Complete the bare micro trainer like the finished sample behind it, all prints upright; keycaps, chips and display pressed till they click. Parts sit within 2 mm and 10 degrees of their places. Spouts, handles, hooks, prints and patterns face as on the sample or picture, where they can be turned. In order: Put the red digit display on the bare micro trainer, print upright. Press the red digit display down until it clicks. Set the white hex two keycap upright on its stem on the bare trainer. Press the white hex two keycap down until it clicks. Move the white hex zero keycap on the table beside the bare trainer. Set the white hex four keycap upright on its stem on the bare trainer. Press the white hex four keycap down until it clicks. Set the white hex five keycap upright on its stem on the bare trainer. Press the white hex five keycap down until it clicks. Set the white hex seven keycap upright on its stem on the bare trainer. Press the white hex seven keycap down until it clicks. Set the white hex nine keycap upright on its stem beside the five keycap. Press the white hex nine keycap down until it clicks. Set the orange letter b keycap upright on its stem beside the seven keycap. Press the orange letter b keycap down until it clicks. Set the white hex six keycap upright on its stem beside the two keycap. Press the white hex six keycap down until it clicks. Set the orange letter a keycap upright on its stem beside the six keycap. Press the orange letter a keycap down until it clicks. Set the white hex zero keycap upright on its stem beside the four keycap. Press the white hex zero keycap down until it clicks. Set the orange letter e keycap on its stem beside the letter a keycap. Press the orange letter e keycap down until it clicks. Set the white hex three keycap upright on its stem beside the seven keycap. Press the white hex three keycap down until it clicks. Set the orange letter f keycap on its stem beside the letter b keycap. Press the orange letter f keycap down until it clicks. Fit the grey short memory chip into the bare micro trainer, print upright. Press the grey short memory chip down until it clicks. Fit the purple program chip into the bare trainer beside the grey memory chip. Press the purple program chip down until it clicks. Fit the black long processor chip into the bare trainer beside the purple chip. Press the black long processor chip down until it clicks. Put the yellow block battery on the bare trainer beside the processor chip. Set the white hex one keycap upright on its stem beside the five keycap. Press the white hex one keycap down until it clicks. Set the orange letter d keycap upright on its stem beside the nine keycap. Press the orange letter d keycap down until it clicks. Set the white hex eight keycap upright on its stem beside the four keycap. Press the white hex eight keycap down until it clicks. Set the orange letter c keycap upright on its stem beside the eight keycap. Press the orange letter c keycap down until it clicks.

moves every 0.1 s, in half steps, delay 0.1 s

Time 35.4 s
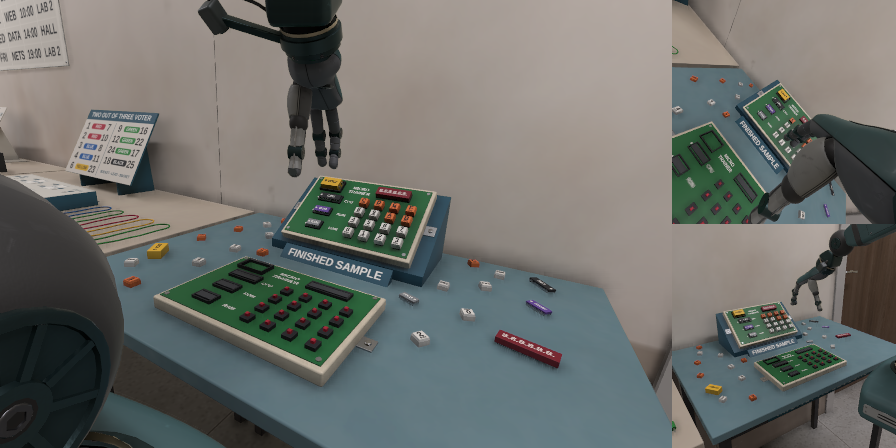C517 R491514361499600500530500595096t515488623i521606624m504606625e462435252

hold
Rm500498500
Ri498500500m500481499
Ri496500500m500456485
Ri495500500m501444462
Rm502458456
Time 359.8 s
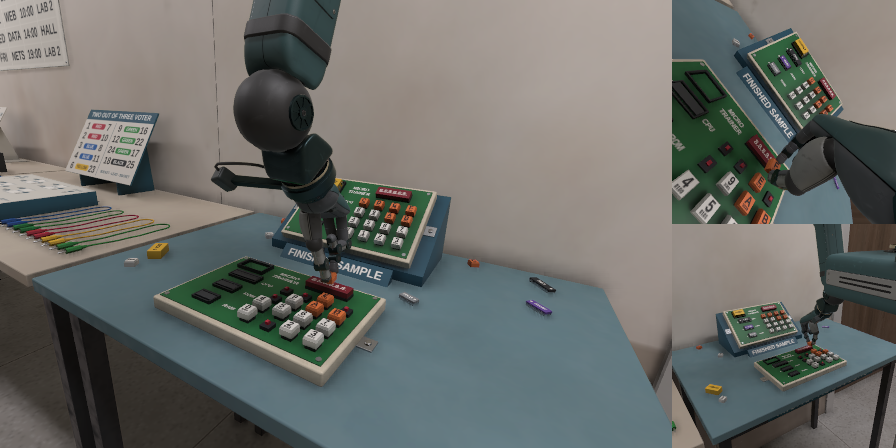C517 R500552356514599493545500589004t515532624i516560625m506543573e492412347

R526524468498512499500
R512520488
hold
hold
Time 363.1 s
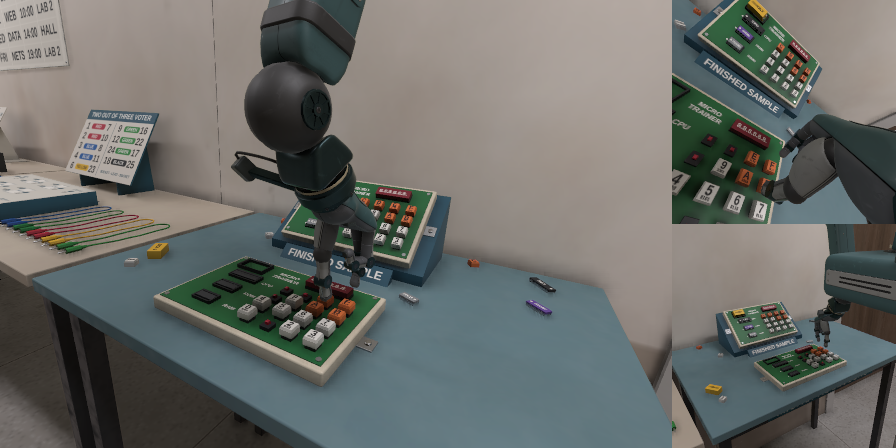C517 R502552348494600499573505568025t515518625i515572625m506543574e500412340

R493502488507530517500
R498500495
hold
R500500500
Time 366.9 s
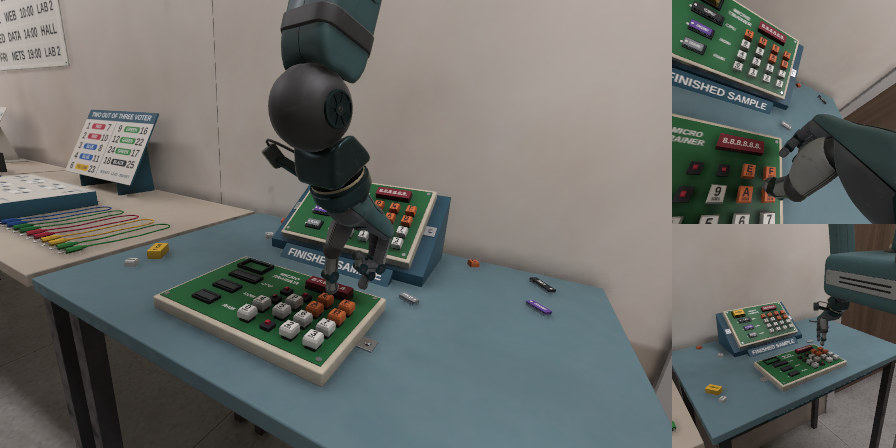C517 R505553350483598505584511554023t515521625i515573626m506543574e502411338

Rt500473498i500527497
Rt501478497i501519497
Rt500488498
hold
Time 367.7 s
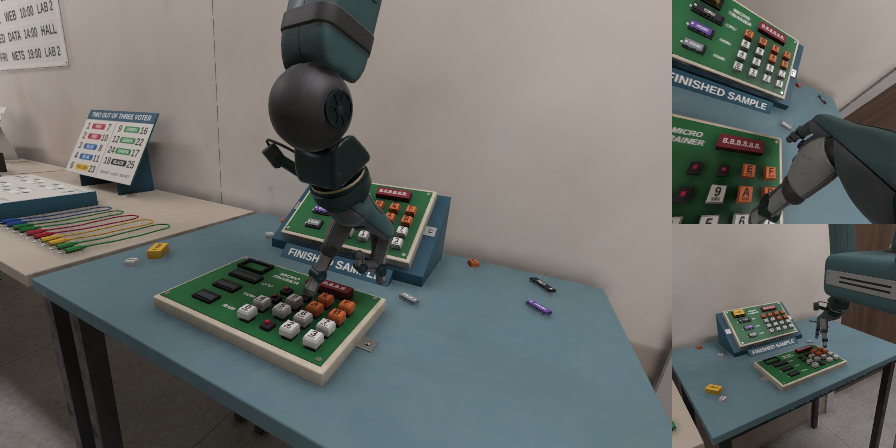C517 R505552350483598505584511554069t515490624i516605624m506543574e502410338

R558498546491466478500t500510496i500488497
R583520564487452467500t500509491i500490492
R592538573484446464500t501512484i501488485
R585550567487462472500i501489485
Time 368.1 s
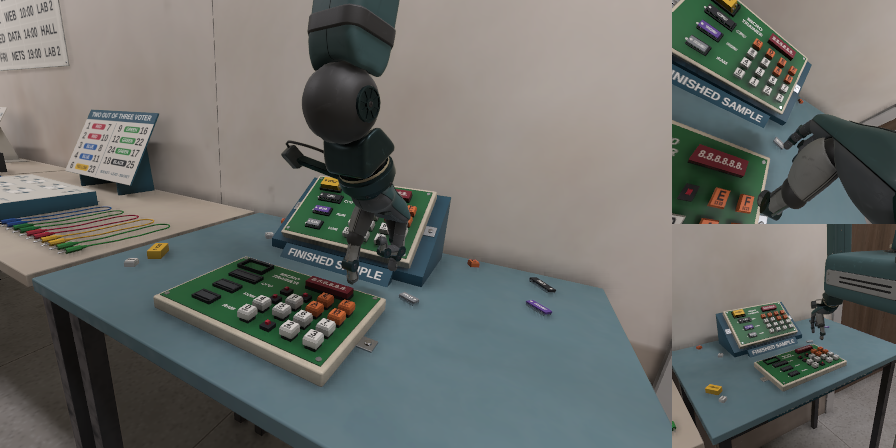C517 R516551358497600497572504570044t515506621i515587623m506543574e501409338

R568554553493482486500t501511490i501490490
R544548532498494495500t501511496i501490496
R524536516t499499500i499502500
R507520503t500500499i500500499m500500499
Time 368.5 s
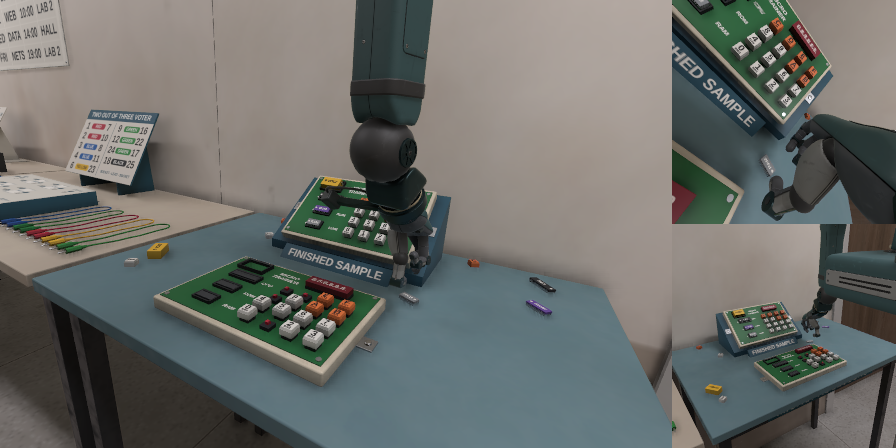C517 R531561369511599491558501582024t517520607i516574608m506543574e504421340

R502506501t500501499i501496499m499500500
Ri501494499
Rt501504500m500500501
Rt500501500i499500500
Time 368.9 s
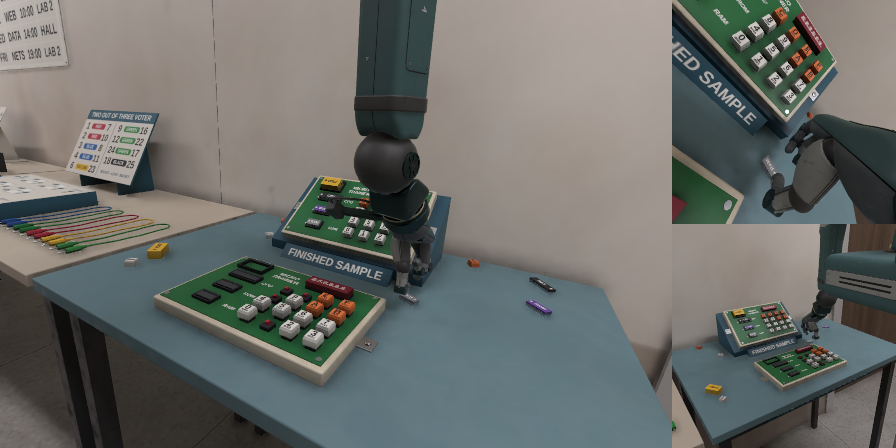C517 R532564370511599492558500582020t517522606i517570607m506543574e505424340

Ri500501500m501500499
Rt500499500i500499500m500501500
Rt500499500m500500499
Rm500500499
R501506498503506504500t500501500m500499500
R501512498505510504500m500500499
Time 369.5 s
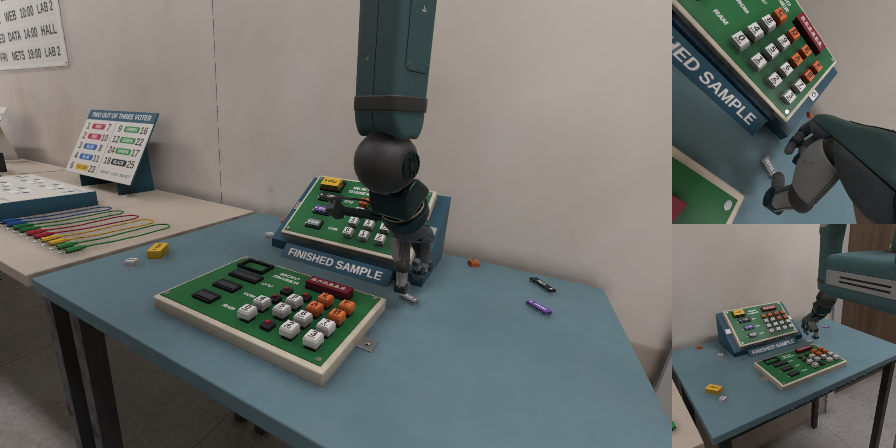C517 R532564370511599492558500582019t517522606i517569607m506544573e505424340

R503524499505514507500t500502500m500500501
R502530501505514507500t500501500
R502528501505510504500t500501500
R500518500
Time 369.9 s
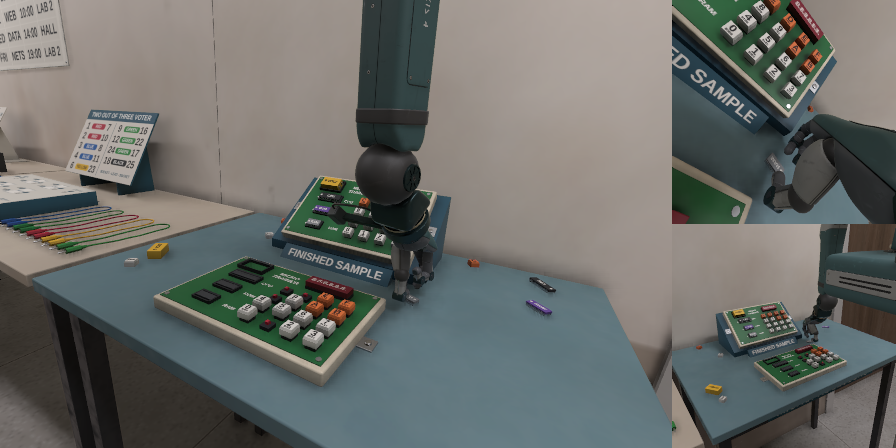C517 R532568370506600495565500576017t517524606i517569607m506543574e505428340

hold
R500502500
hold
hold
hold
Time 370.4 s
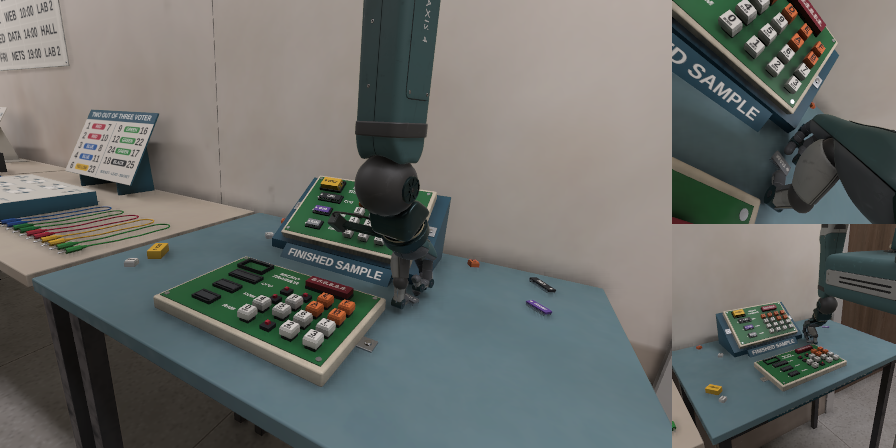C517 R533570370505600496566500575017t517525606i517569607m506543574e506430341

Rt501505500i501495500
hold
hold
Ri500495500
Rt500501500
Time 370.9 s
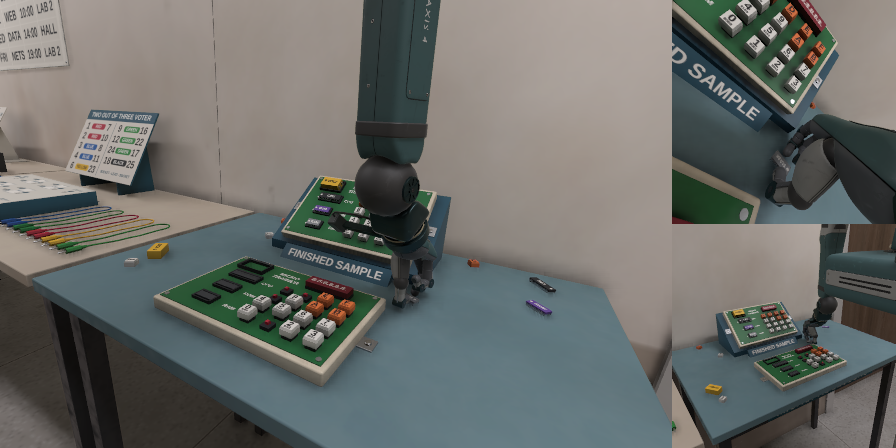C517 R533570370505600496566500575010t518529606i518564607m506543574e506430341

Rt499497500i500496500
Ri501495500
Rt500497500
Ri500495500
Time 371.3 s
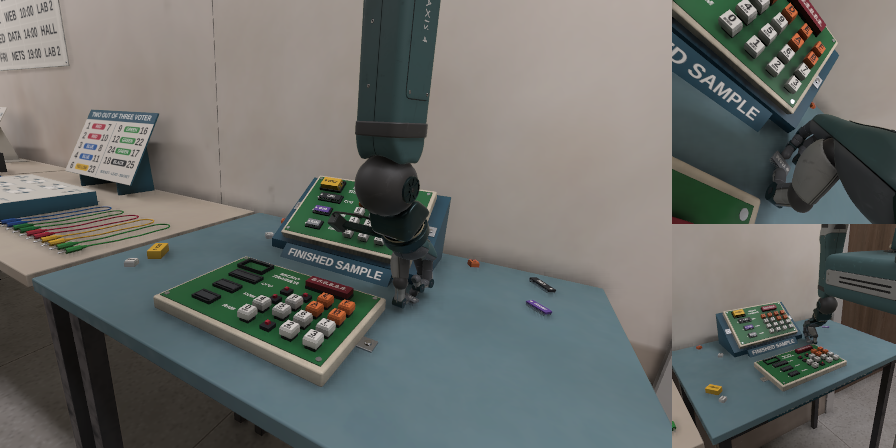C517 R533570370505600496566500575009t517527606i518559608m506543574e506430341

Ri500495500
Ri500495500
R501500498i500499500
R504500495499502502500t500501500m500500499
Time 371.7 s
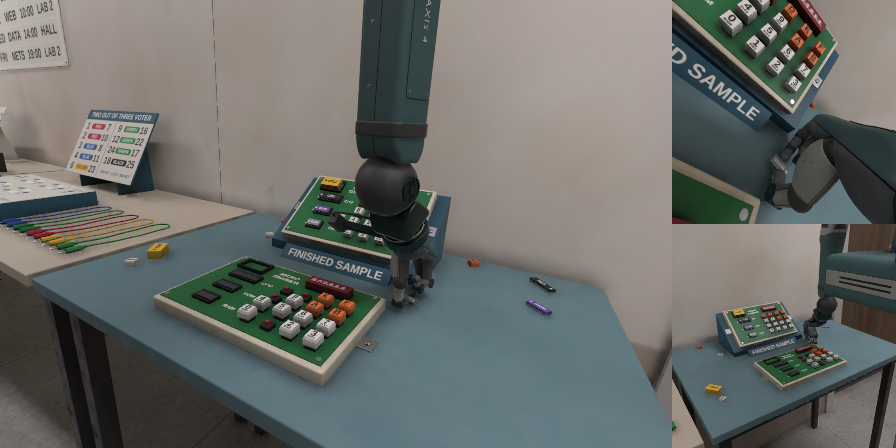C517 R533570370506600496566500575008t517526607i519554608m506543574e506430341

R511500490499504502500
R522500482500506500500
R532500471501508498500m500500499
R540502462500512500500
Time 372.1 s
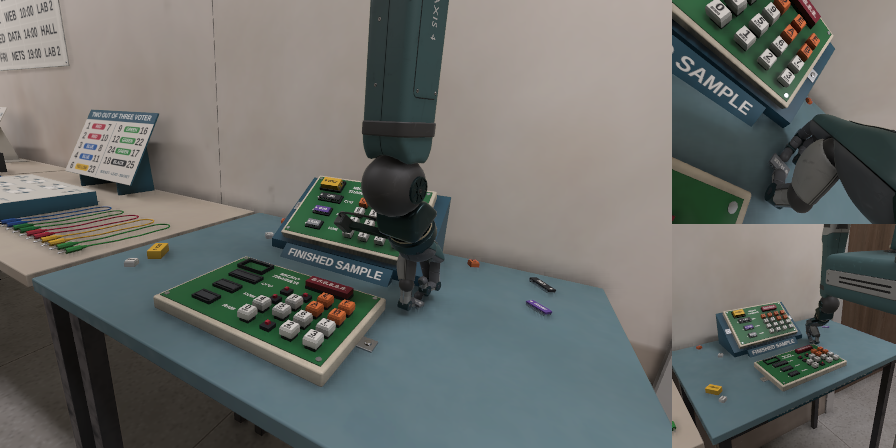C517 R535570367505600495568500573007t517527607i519555608m506543573e507430339

R548502456500514500500
R545500457500514500500
R539500465500512500500
R527500475500508500500
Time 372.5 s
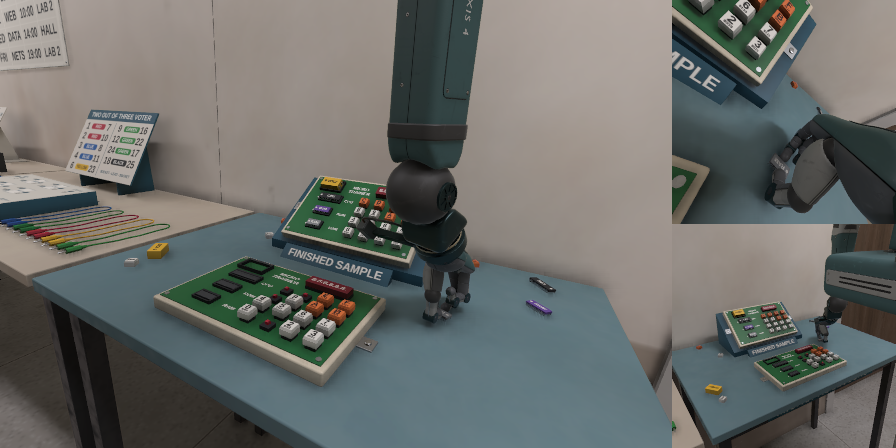C517 R544570359504600495575500566007t517527607i519555608m506543573e512430333

R518502482
R510500489495494496500
R504500495491484491500
R500500500484468483500
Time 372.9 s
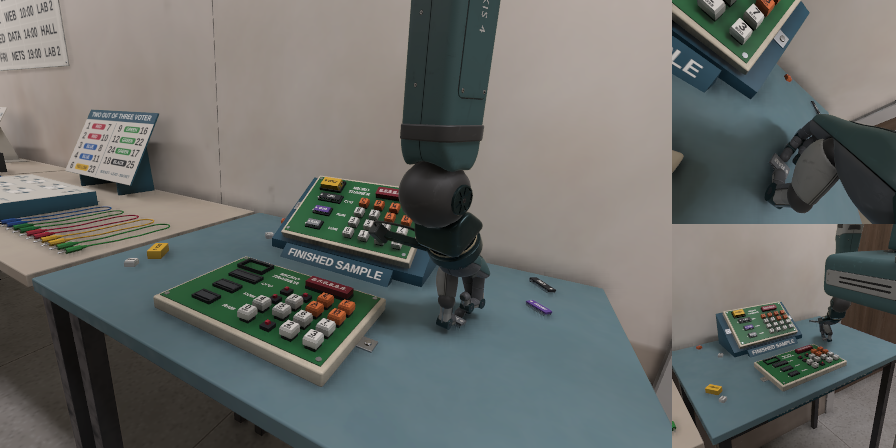C517 R547570356506600493575500567007t517527607i519555608m506543573e514430330

R499500502475452473500
R499500502472440458500
R497500501470434446500
R497500501476442444500
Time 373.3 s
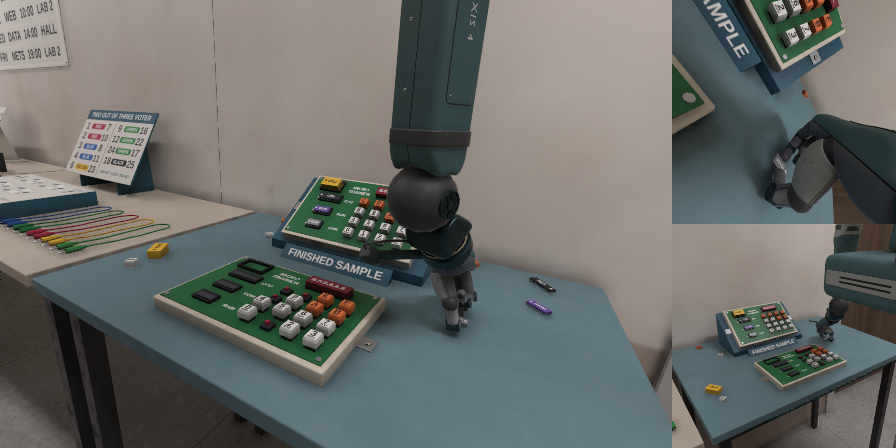C517 R548570356527595484552499585007t517527607i519555608m506543573e513432332

R497500501480454448500
R498502499488470461500
R498502499493482472500
R500500500498492486500
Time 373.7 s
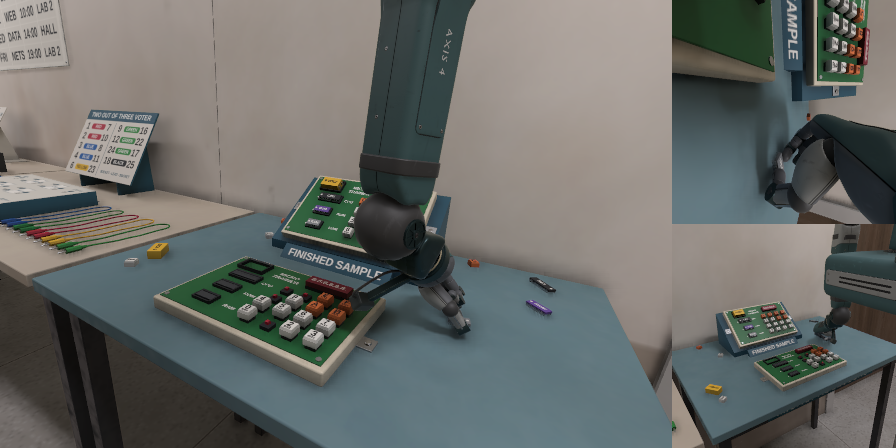C517 R549569356565575487519500598007t517527607i519555608m506543573e512438334

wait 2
R500500500500500500500
hold
R500500496
R499500488500502500500t500499500i500501500
R498496490t500496500i500504500
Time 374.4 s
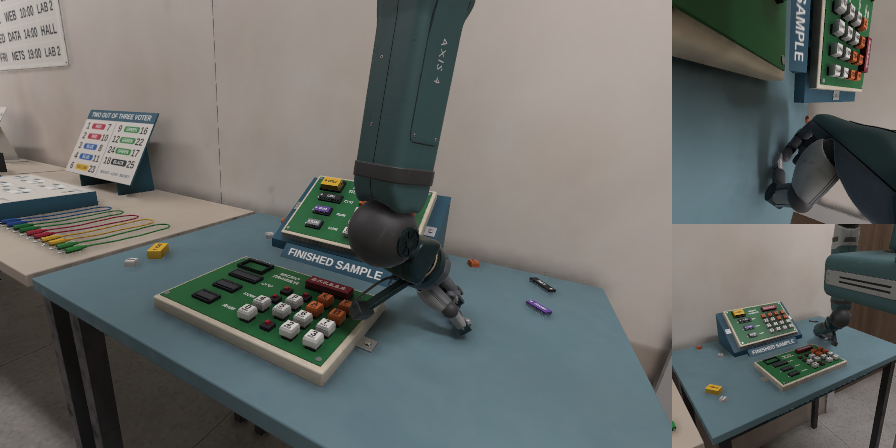C517 R549569356568572488517500599007t517527607i519555608m506543573e512440334

R500490496t499494501i499506500
R500482500t499490502i498518500m500500501
R500476500502502501500t499494500i498516500
R499476497508508506500t500499499
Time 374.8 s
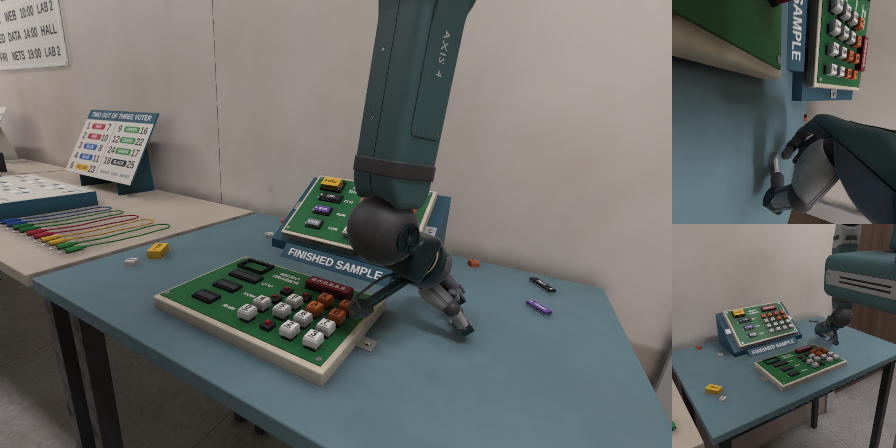C517 R549567355568572488518500598017t517521608i518562608m506543573e512438333

R498478495518518513500m500500501
R498486495535532524500
R503490495549546532500
R503496493559556539500
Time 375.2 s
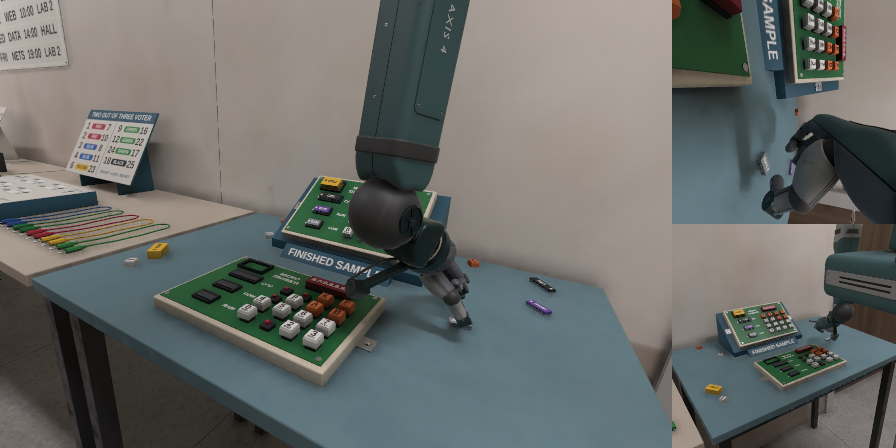C517 R548563354560579490530489595024t517519607i517574608m506543574e513434333

R502496492566560543500
R500498491568562544500
R501500489568562544500
R501502489569560542500
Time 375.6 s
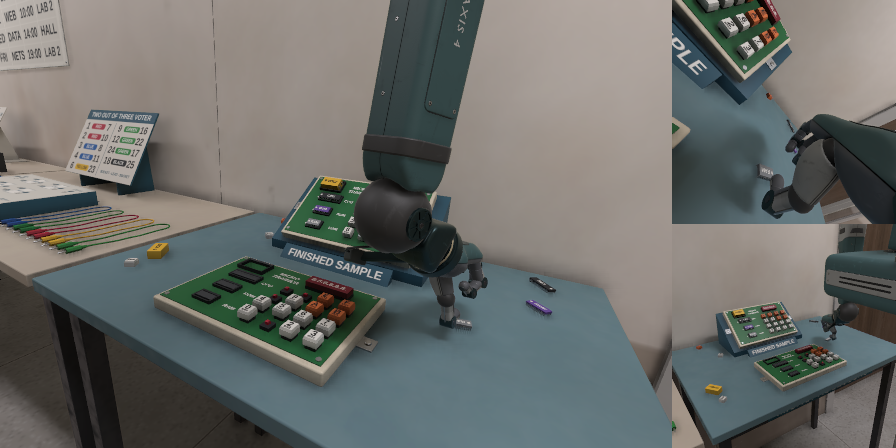C517 R548563354533594510570468564024t517520607i517574608m506543574e515434329

R501502489571560541500
R499502488571558541500
R497504488568556539500
R498504490560548533500
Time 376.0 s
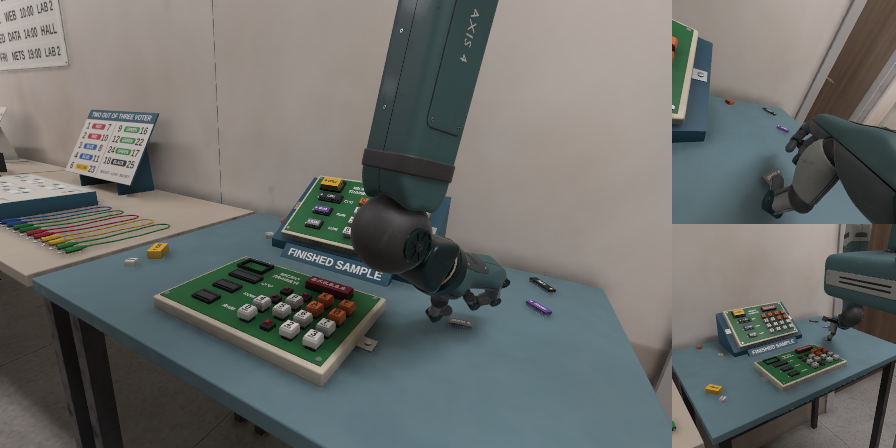C517 R547563353517588545596475512024t517520607i517574608m506543574e517438326

R497504492551538527500
R498502495537528520500
R498502495523518513500
R499502497511508505500
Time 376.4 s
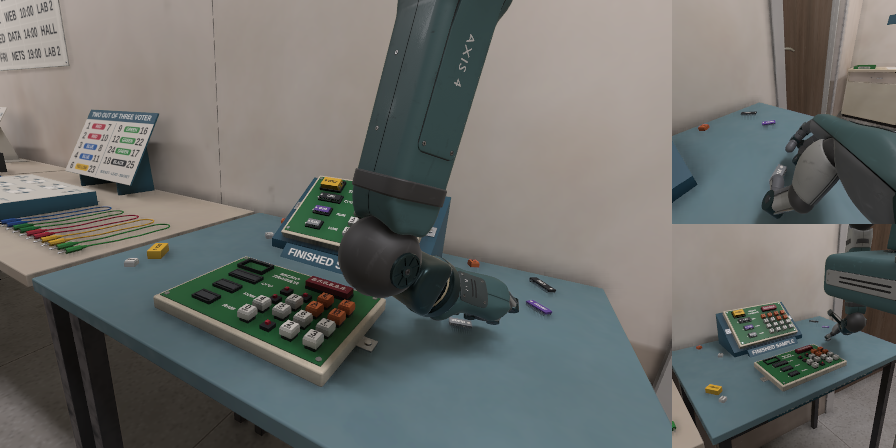C517 R546563352517570569598496479024t517520607i517574608m506543574e518442325

R500500500504502502500
hold
R500500500500500500500
hold
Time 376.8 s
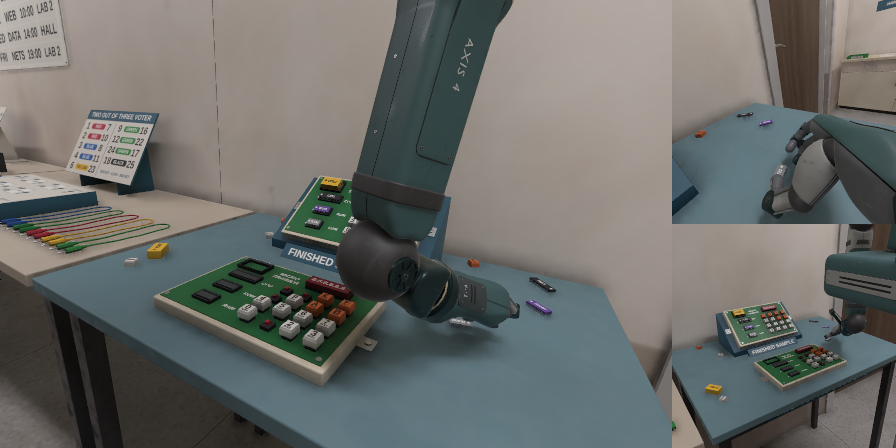C517 R546563352518567572597500475024t517520607i517574608m506543574e518443325

hold
hold
R500504500
R502508501
R503516504
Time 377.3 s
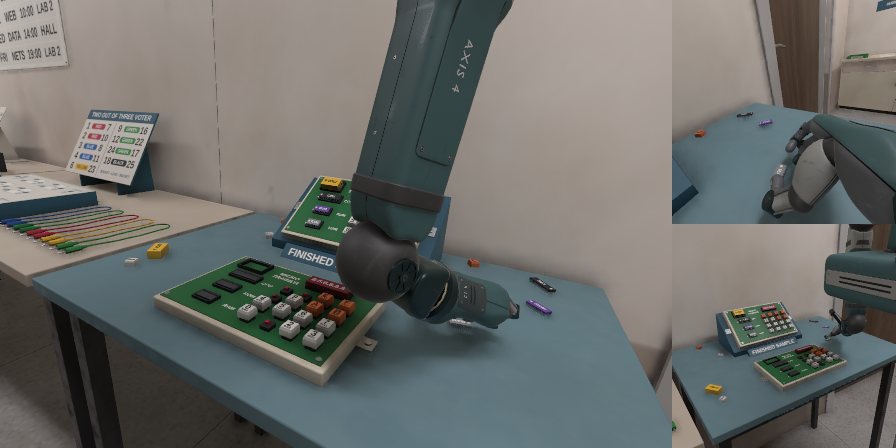C517 R546564352518567572597500475024t517520607i517574608m506543574e518443325

R502522505
R502526510500498500500
R504524511
R504518511500498500500
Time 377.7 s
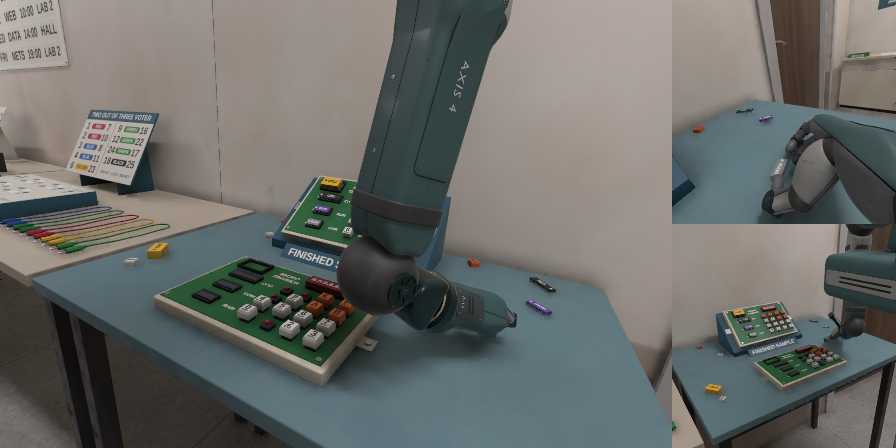C517 R547568354518567572597500476024t517520607i517574608m506543574e517447325

R504510506
R501504503
hold
hold
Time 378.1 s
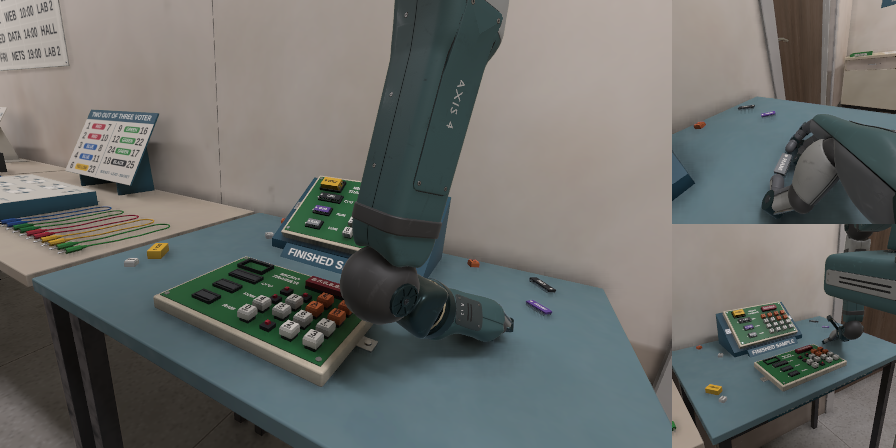C517 R547570355517567572597500477024t517520607i517574608m506543574e517450326

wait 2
Rt500505500i500495500
hold
Ri501495500
R500498500498500499500t501503500i501495500
R500498500490496502500i501495500
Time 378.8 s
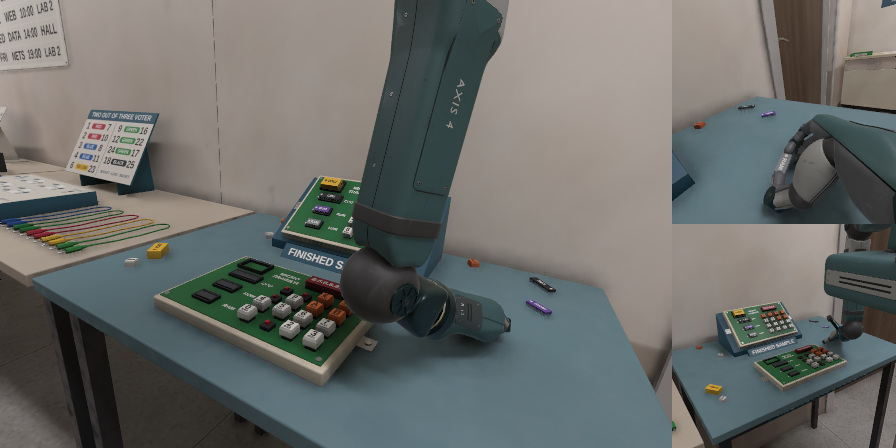C517 R547570355517567572597500477018t517524607i517569608m506543574e517450326

R500498500478490505500t500498499i500499499
R502498501462478506500m500500499
R502498501446464505500
R501498503433448501500t500501500i500499500
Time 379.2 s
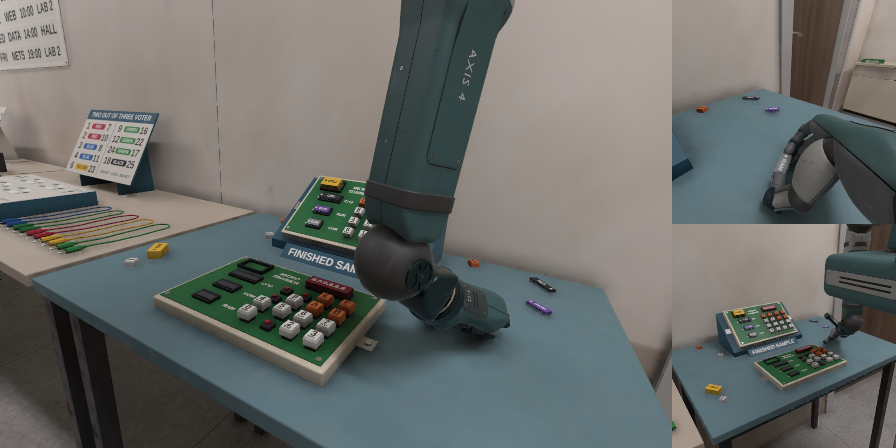C517 R547571355508580559599499487018t517523606i517567607m506543574e517444326

R501498503427432496500m500500499
R501496503429420486500
R501496503433414477500
R501498503440410469500
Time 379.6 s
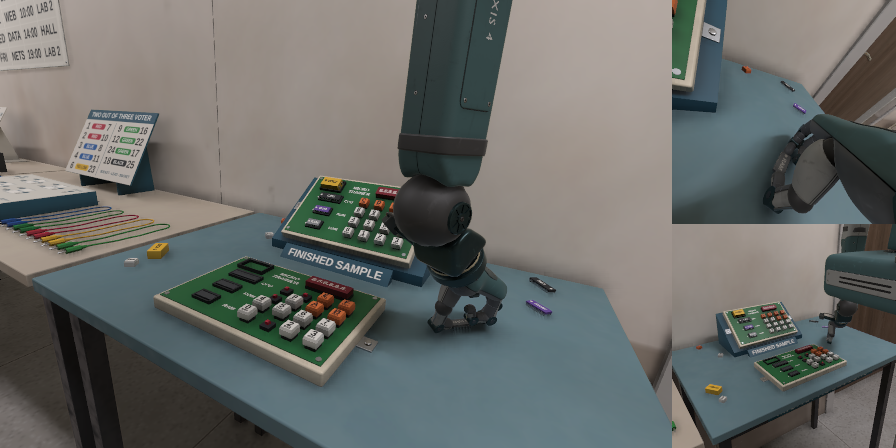C517 R547571353496599514593499536017t517523606i517567608m506543573e516433327

R499500502446410461500
R499500502451412450500
R497500501459418443500
R496502503467432440500
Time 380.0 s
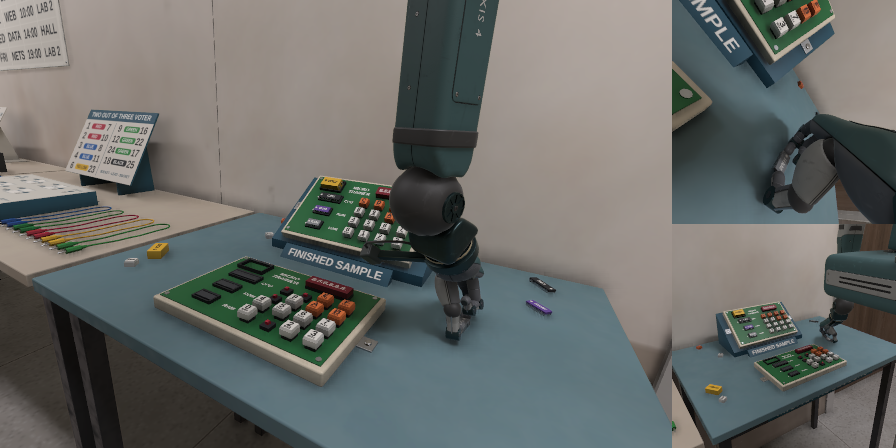C517 R548570352528594483554499584017t517523606i517567608m506543573e515431330

R497502501476446444500
R498502499484464455500
R498500499491478469500
R498500499497490483500
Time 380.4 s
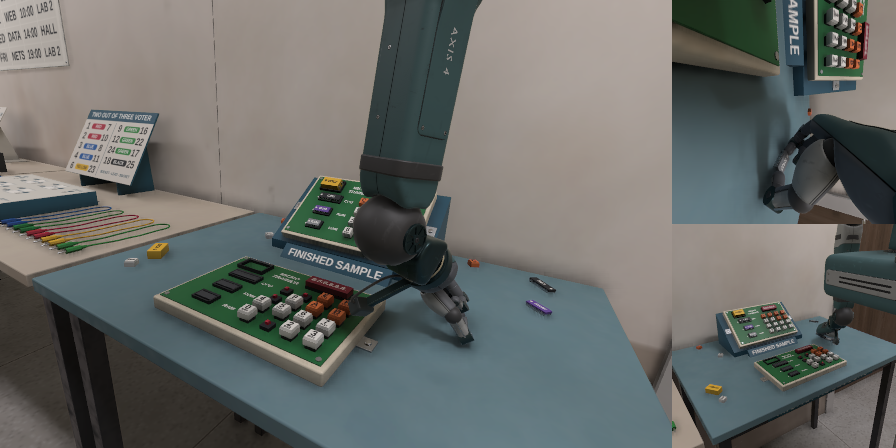C517 R549570353564575485522500598017t517523606i517567608m506543573e513438332

hold
hold
hold
R499500497
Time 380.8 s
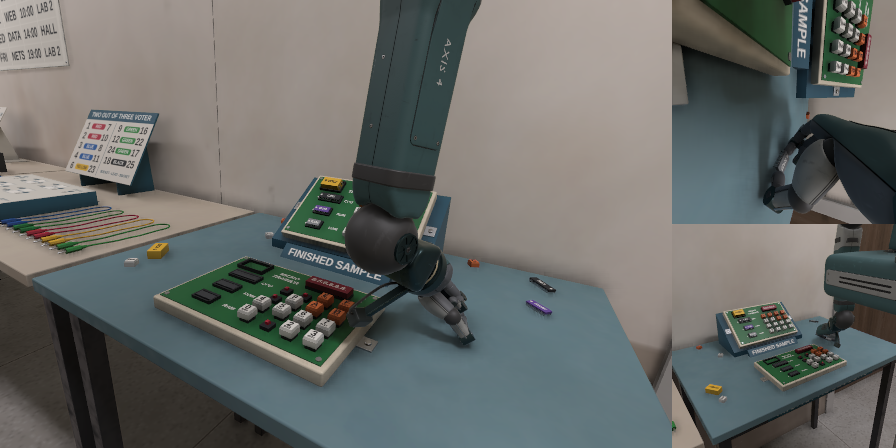C517 R549570353568572487519500598017t517523606i517567608m506543573e513441332

R499496497t500499500i500501500
R501492498t500496501i500503500
R500482500t498494501i499505500
R500474500t499496500i499506500
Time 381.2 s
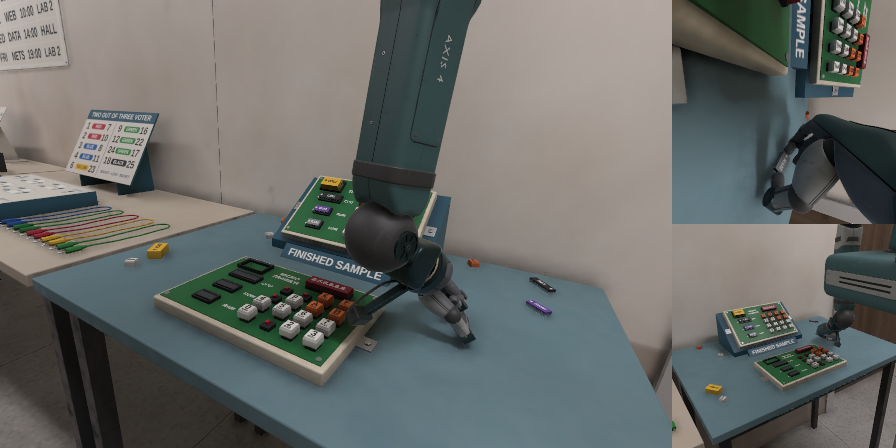C517 R549569352568572487519500598020t517521607i517569608m506543573e513440332

R500470500t500499500m500500501
R500474500
R500484500t500501500
Rm500500501
